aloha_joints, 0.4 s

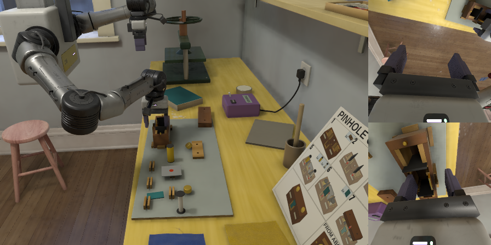R joints 60 54 -73 116 72 -91 152, 447 -257 77, -1 0 -100, -100 5 1, 63. L joints 99 17 -79 111 103 -99 97, 395 -10 322, 0 0 -100, 0 -100 0, 94. Torso joints 292. Base. Camera 507 -1302 607, 4 89 -46, 100 -6 -3
[1.733, 0.290, -1.380, 1.943, 1.805, -1.732, 1.688, 1.00, 1.048, 0.949, -1.271, 2.023, 1.255, -1.582, 2.647, 0.67, 0.292, 0.000, 0.000, 0.000]

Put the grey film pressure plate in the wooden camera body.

[1.733, 0.290, -1.380, 1.943, 1.805, -1.732, 1.688, 1.00, 1.048, 0.949, -1.271, 2.023, 1.255, -1.582, 2.647, 0.74, 0.292, 0.000, 0.000, 0.000]
